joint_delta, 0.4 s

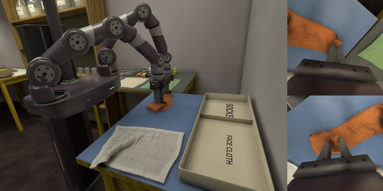R joints -56 55 9 71 0 46 71, 345 230 834, 0 0 -100, 26 96 0, 30. L joints 35 25 30 106 0 18 -17, 339 382 825, 0 0 -100, -31 95 0, 4. Torso joints 668. Base. Camera 657 -560 1188, -43 83 -35, 90 43 -9

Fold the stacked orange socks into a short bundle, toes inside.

R509443504543499512407500 L484470496523500511501496 B500500500
